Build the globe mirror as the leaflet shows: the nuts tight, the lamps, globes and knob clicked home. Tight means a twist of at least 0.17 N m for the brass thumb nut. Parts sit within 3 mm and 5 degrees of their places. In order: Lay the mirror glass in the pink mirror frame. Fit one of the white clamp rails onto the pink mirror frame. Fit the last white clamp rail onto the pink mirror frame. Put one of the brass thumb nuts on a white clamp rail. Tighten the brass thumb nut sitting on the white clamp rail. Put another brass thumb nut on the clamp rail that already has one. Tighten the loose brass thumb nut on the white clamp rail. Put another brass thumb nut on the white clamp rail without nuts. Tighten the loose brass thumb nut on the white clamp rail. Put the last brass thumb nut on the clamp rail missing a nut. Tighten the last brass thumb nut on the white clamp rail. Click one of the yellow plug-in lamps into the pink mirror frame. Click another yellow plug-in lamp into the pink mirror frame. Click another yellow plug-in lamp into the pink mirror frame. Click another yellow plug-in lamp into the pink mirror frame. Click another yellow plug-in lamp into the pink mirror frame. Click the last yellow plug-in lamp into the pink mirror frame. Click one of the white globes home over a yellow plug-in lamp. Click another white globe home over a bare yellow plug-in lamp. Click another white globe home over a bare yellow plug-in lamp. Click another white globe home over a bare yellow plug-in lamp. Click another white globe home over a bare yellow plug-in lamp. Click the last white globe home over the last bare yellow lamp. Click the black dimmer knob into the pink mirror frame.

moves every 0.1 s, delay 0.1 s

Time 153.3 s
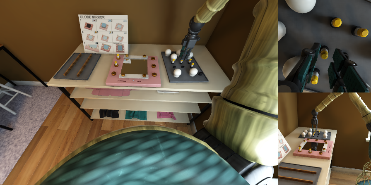C551 R586615431500600500508500400028e575477341 E481552

R499516499
R499506499
R500501500
hold
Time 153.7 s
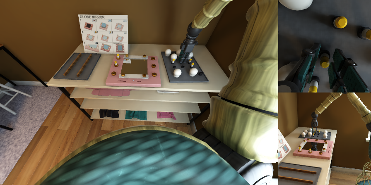C551 R586619431500600500508500400028e576479344 E481552

R500500500500500500472
R499499499
R499499499
hold
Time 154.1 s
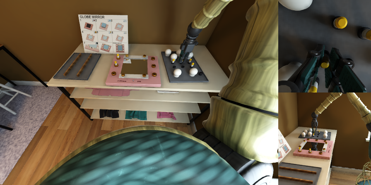C551 R586619431500600500508500400012e576479344 E481552

R500497500
R500486500e503494493
R499473499e502488486
R496459498e498482480
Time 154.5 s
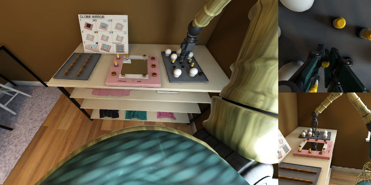C551 R586616430500600500508500400012e576478342 E481552

R491453497
R475464492
R458481487
R449494485
